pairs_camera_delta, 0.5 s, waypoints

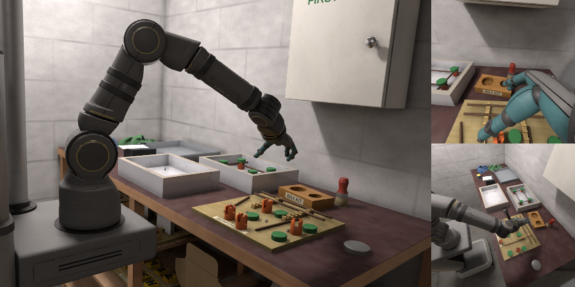R 163 34 1057, -27 64 72, 94 3 33, 81, tips 13 -10 103, 18 89 104, 3 90 105. Camera 1199, 6 -98 -17

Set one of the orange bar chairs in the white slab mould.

position x=+19 y=+59 z=-31 rotation rx=+3.1 ry=-9.2 rz=-2.2
